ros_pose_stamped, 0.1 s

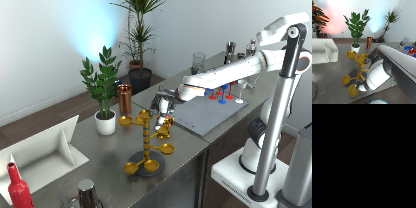R 383 366 318, 17 37 -91, 91 -42 0, 59, tips 21 14 177, 21 127 178, 9 62 105, -14 57 94, -30 55 84. Base. Camera -532 1072 1115, 67 -52 -53, -61 -79 0
pose: {position: {x: 0.3828, y: 0.3664, z: 0.3181}, orientation: {x: -0.824, y: -0.528, z: -0.174, w: 0.112}}
gripper: {position: 0.0586}
thumb: {thumb_x: 0.0215, thumb_y: 0.0143, thumb_z: 0.1767}
index: {index_x: 0.0209, index_y: 0.1268, index_z: 0.1778}
middle: {middle_x: 0.0088, middle_y: 0.0616, middle_z: 0.1054}
ring: {ring_x: -0.0139, ring_y: 0.0575, ring_z: 0.0937}
little: {little_x: -0.0302, little_y: 0.0554, little_z: 0.0842}
base: {forward: 0.0000, left: 0.0000, turn_left: 0.000}

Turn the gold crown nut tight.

pose: {position: {x: 0.3892, y: 0.3967, z: 0.3138}, orientation: {x: -0.825, y: -0.528, z: -0.163, w: 0.117}}
gripper: {position: 0.0570}
thumb: {thumb_x: 0.0216, thumb_y: 0.0136, thumb_z: 0.1767}
index: {index_x: 0.0199, index_y: 0.1228, index_z: 0.1778}
middle: {middle_x: 0.0088, middle_y: 0.0616, middle_z: 0.1055}
ring: {ring_x: -0.0141, ring_y: 0.0578, ring_z: 0.0935}
little: {little_x: -0.0306, little_y: 0.0557, little_z: 0.0842}
base: {forward: -0.0002, left: -0.0001, turn_left: 0.000}
